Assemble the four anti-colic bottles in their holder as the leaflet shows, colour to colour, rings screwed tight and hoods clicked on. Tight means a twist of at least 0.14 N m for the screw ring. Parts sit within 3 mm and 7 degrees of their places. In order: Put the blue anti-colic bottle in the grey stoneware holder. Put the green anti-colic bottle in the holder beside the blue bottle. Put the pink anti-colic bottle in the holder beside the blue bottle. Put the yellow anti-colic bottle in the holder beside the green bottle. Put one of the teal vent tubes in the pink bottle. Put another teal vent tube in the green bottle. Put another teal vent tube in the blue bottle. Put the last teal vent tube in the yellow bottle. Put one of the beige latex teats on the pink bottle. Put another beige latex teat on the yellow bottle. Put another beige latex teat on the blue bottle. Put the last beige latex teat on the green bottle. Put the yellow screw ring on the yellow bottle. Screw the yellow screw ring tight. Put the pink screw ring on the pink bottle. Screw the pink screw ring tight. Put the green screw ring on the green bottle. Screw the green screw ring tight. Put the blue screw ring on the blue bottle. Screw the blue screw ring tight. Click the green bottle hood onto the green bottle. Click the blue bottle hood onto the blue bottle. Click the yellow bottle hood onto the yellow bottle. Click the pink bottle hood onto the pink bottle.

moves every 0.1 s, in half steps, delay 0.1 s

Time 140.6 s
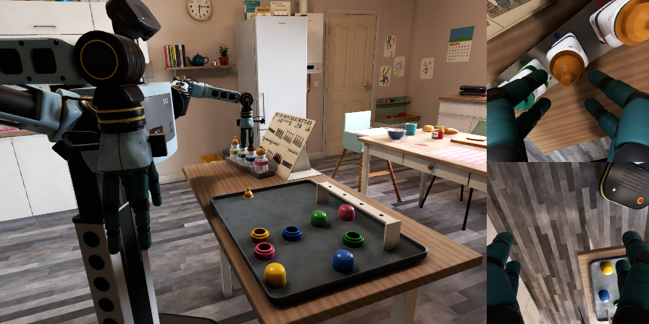C517 R460551350500600500484501599112t519434631i519566631m481566631r481434631e384497358 L503585613499600501492501400042t518529631i519471631m481472631r481529631e430515596

L499458403498452501500
L500490373498432501500e492498498
L500516357498416501500e500502500
L499532348500404500500e511506503
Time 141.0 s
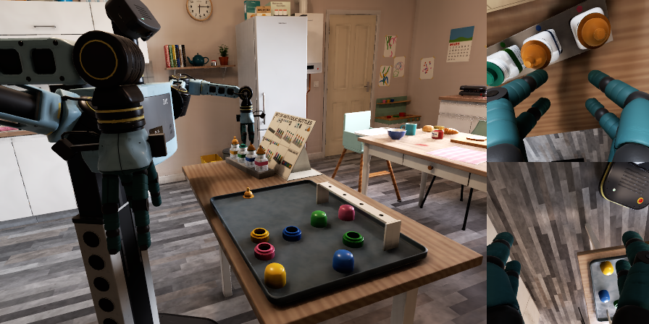C517 R460551350500600500484500599112t519434631i519566631m481566631r481434631e384497358 L503581595499600501525501403042t518529631i519471631m481471631r481529631e428513596

L498542346499394498500
L499546343497388499500
L499548343497386499500
L500548345497386499500
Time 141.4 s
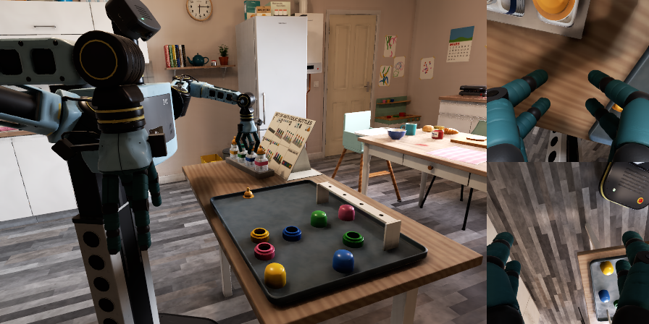C517 R460551350500600500484500599112t519434631i519566631m481566631r481434631e384497358 L503588570499600501576501435042t518529631i519471631m481471631r481529631e434515596

L498546346499386498500
L498546346499390498500
L498546346499396498500
L499548350499406498500
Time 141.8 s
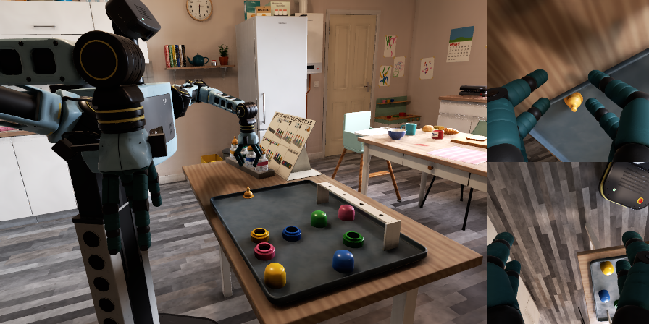C517 R460551350500600500484500599112t519434631i519566631m481566631r481434631e384497358 L503596545499600501600501491042t518529631i519471631m481471631r481529631e449522596

L499550359499420498500
L498554385499438498500
L496556426497460499500
L496546461497478499500
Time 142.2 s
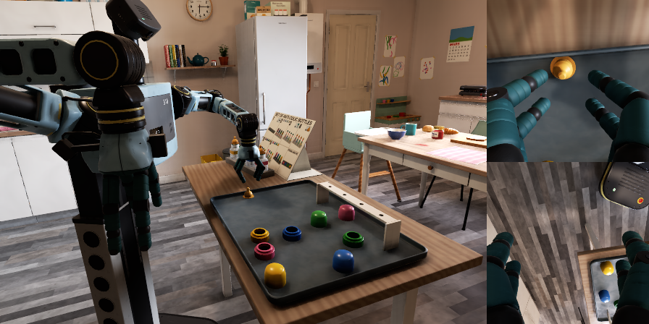C517 R460552350500600500484500599112t519434631i519566631m481566631r481434631e384497358 L503605525500600501596500529042t518529631i519471631m481471631r481529631e466534590

L496528486
hold
L498504501
hold
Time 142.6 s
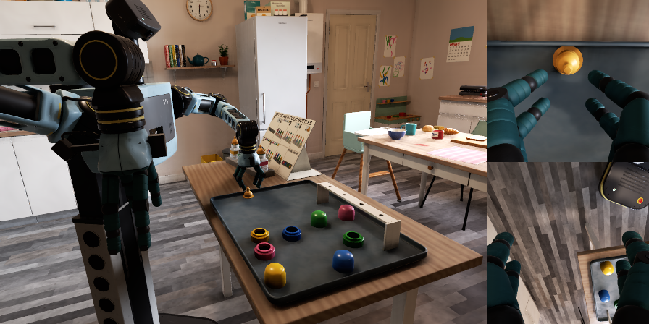C517 R460551350500600500484500599112t519434631i519566631m481566631r481434631e384497358 L502608523500600500594500533042t518529631i519471631m481471631r481529631e468536589

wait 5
L499500503
hold
hold
hold
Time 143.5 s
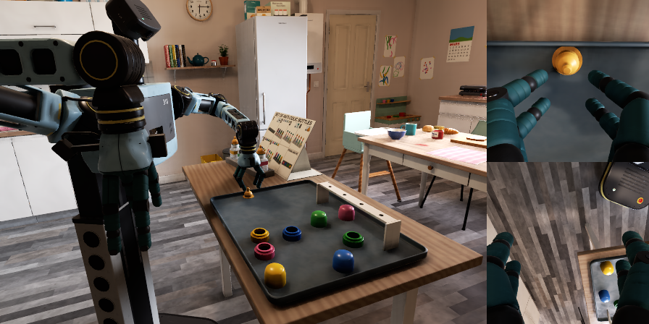C517 R460551350500600500484500599112t519434631i519566631m481566631r481434631e384497358 L502609524500600500594500533042t518529631i519471631m481471631r481529631e467536589

L496516500e505500497
L494532501e507502496
L496544500
L497546502
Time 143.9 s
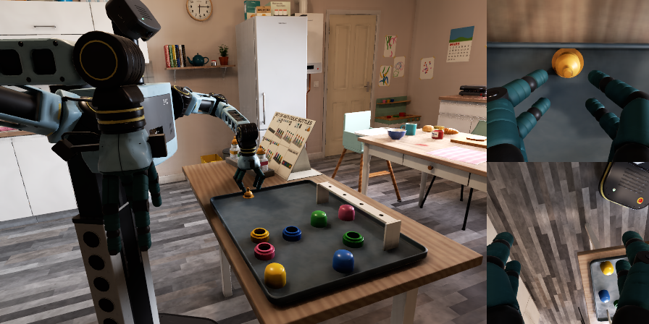C517 R460551350500600500484500599112t519434631i519566631m481566631r481434631e384497358 L502613524500600500594500533042t518529631i519471631m481471631r481529631e468536589

L497540502
L497532502
L496520500
hold
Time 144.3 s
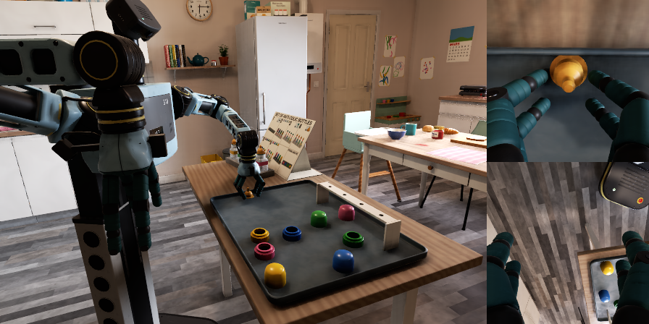C517 R460551350500600500484500599112t519434631i519566631m481566631r481434631e384497358 L502619524500600500594500533042t518529631i519471631m481471631r481529631e469538588

hold
Lt500493500i500506500m500506500r500494500
Lt500488500i500512500m500512500r500488500
Lr500488500
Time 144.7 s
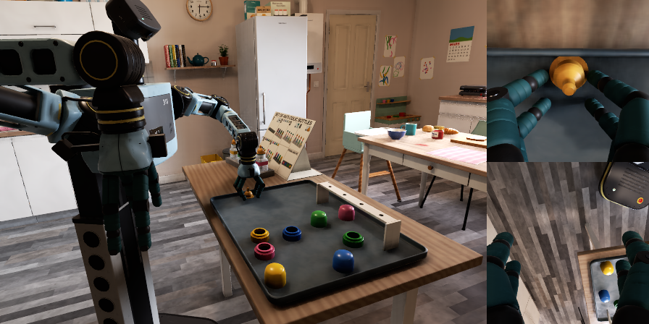C517 R460551350500600500484500599112t519434631i519566631m481566631r481434631e384497358 L502619524500600500594500533032t518523631i519476631m481476631r481525631e469538588

Lt500496499i500505499m500506499r500495499
Lt500495497i500509497m500506497r500494498
Lt500494497i500510496m500506497r500495497
Lt500491498i500513497m500507498r500493498
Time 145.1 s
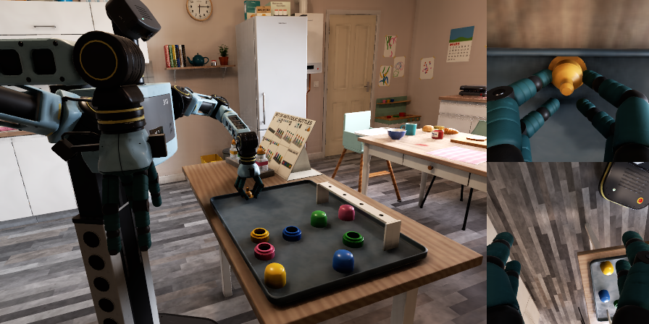C517 R460551350500600500484500599112t519434631i519566631m481566631r481434631e384497358 L502619524500600500594500533028t518521631i519478631m481485629r481516629e469538588

Li500512497
hold
hold
hold
L498474501
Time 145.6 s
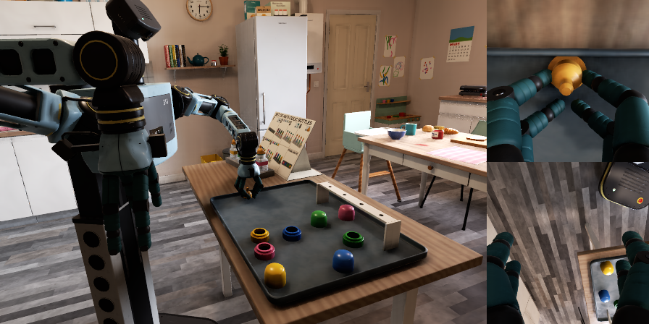C517 R460551350500600500484500599112t519434631i519566631m481566631r481434631e384497358 L502619524500600500594500533027t518520631i519477631m481489628r481511628e469538588

L500446507
L499424531502492499500
L497416562502482499500
L496420601500466500500
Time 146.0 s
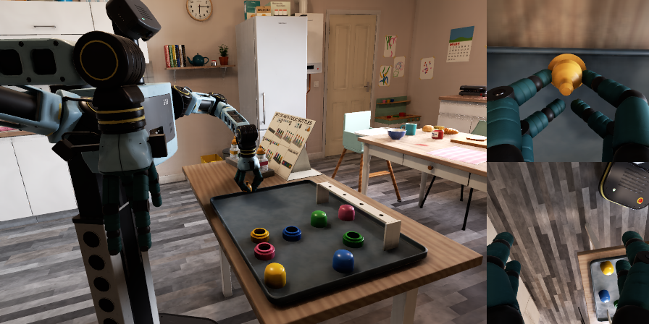C517 R460552350500600500484500599112t519434631i519566631m481566631r481434631e384497358 L502609528500600500593499537027t518520631i519477631m481489628r481511628e465533591

L494430633500454500500
L494438654500442500500
L494440661500436500500
L495442663501430502500
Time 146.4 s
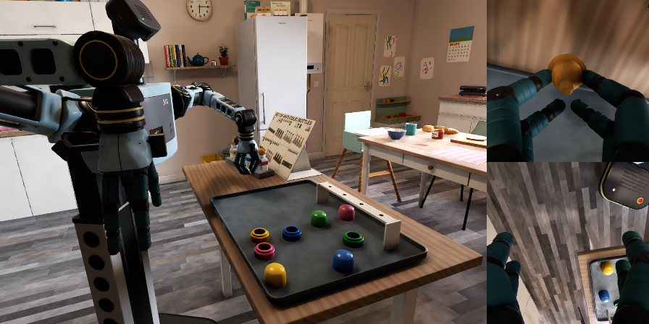C517 R460551350500600500484500599112t519434631i519566631m481566631r481434631e384497358 L502598550501600500578500562027t518520631i519477631m481490628r481511628e445520597

L495442663501426502500e403456496
L495444663501422502500e417468493
L495444663500420500500e432478491
L493444664500420500500e451484491
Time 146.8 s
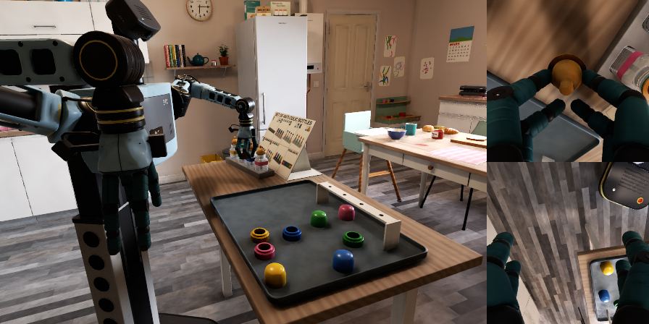C517 R460551350500600500484500599112t519434631i519566631m481566631r481434631e384497358 L502589577500600499545500589027t518520631i519477631m481490628r481511628e430513596

L493444664500420500500e464490493
L493444664503422501500
L493448664503424501500
L494456665503430501500
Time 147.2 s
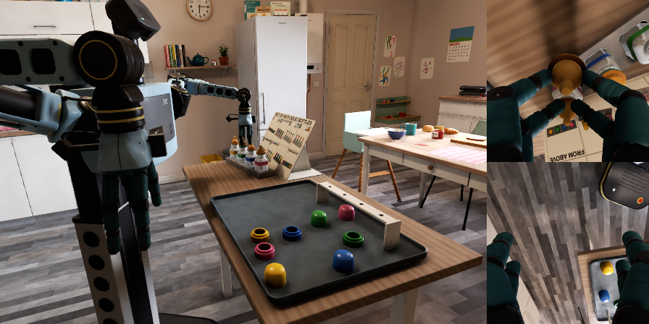C517 R460551350500600500484500599112t519434631i519566631m481566631r481434631e384497358 L501580604500600499502501600027t518520631i519477631m481490628r481511628e426512595

L495470663503434501500
L497502650503444501500
L497534627503454501500
L497560587503466501500e541528506
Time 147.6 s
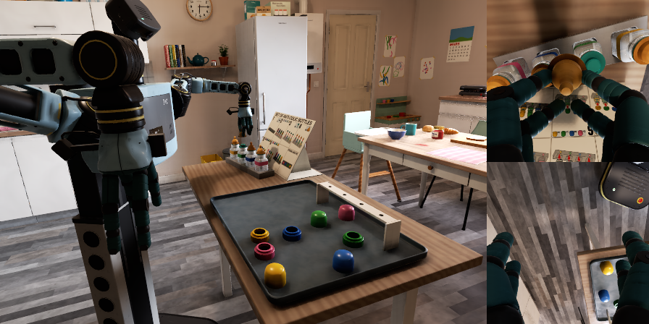C517 R460551350500600500484500599112t519434631i519566631m481566631r481434631e384497358 L501578629500600498469502595027t518520631i519477631m481490628r481511628e433513596

L499566549503478501500
L498550520
hold
hold
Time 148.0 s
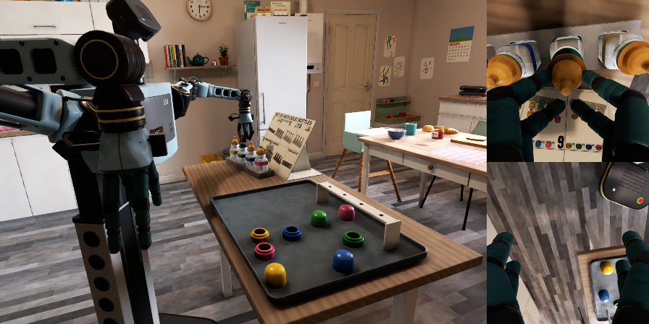C517 R460551350500600500484500599112t519434631i519566631m481566631r481434631e384497358 L501587635500600499460501592027t518520631i519477631m481490628r481511628e437517597

hold
L499500498502500499500
hold
hold
hold
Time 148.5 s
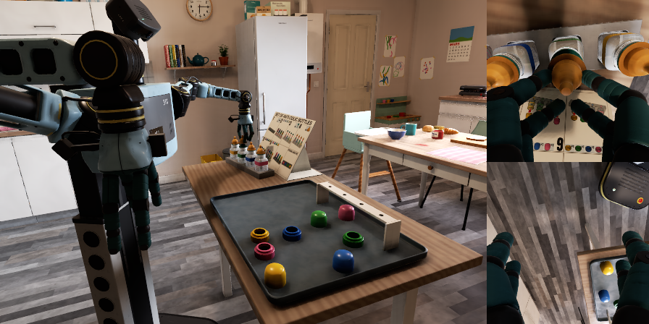C517 R460551350500600500484500599112t519434631i519566631m481566631r481434631e384497358 L501587635500600500460500592027t518520631i519477631m481490628r481511628e436516597

hold
hold
L501498497
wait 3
L496510498
L496522498
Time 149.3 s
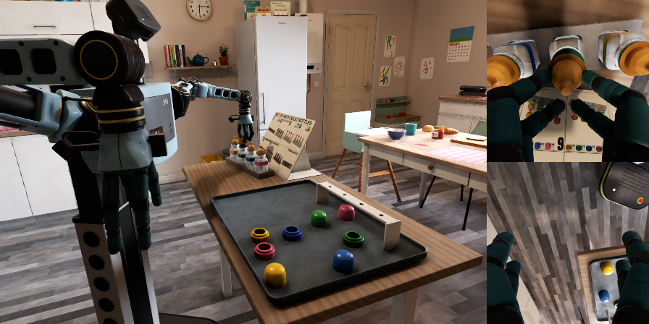C517 R460551350500600500484500599112t519434631i519566631m481566631r481434631e384497358 L501587635500600500460500592027t518520631i519477631m481490628r481511628e436517597

L496530498
L497528499
L499520498
hold
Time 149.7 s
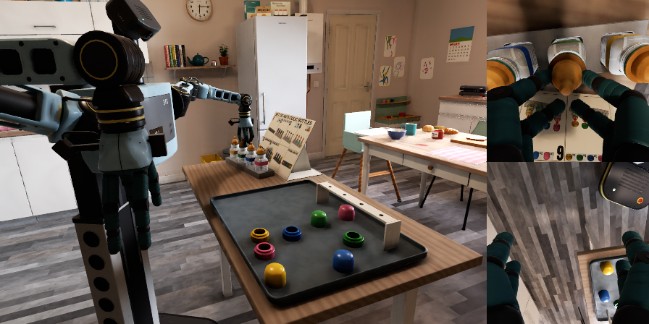C517 R460551350500600500484500599112t519434631i519566631m481566631r481434631e384497358 L501592635500600500460500592027t518520631i519477631m481490628r481511628e437517597

L499502498
hold
Lt500493498i500513496
hold
Lt500497499i500507498
Lt500499500i500499500
Lt500502500i500497500m500498500r500502500
Lt500504500i500496500m500495500r500505500
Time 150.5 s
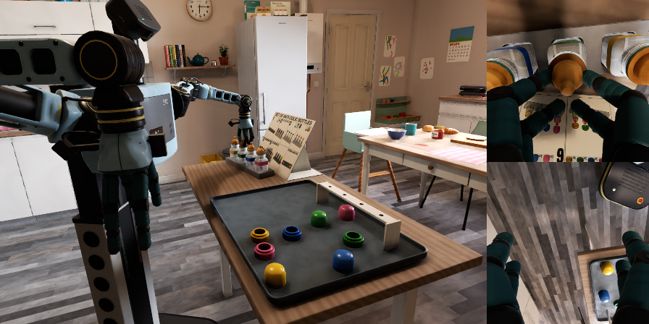C517 R460551350500600500484500599112t519434631i519566631m481566631r481434631e384497358 L501592635500600500460500592029t518521631i519476631m481489628r481511628e437517597

Lt500509500i500491500m500486502r500513502
Li500493500m500486502r500514502
Lt500504500i500498500m500488502r500512502
Lm500492501
